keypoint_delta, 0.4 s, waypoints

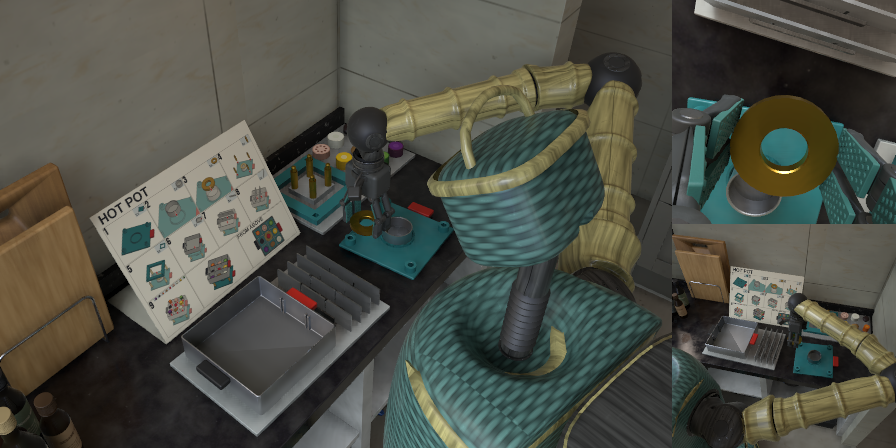R 59 983 1112, 0 100 0, -76 0 65, 69. Base. Camera 1121, 0 67 74, 100 1 0

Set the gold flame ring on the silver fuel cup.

R562521562492500509507499496 B500500500
